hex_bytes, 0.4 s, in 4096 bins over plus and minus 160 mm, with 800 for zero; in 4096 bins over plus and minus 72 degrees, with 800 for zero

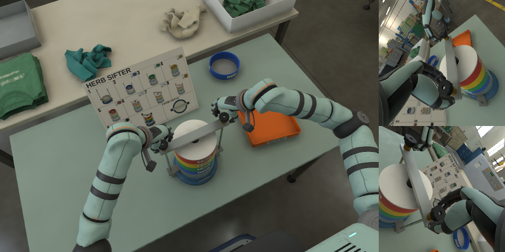R 89 746 423, 1 100 0, -84 1 54, 39, tips 13 14 104, 18 65 105, 4 65 105. L -105 745 328, 0 100 -1, -61 -1 -79, 37, tips 11 -14 104, 18 -64 105, 3 -63 105. Base. Camera 1062, -3 89 46, 100 3 0

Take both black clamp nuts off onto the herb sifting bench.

80B803803804804D458698008008008008008008008008007F97FF7FC7FE7F5D438898097F37FE8057F87F380D7FA7FB800800800
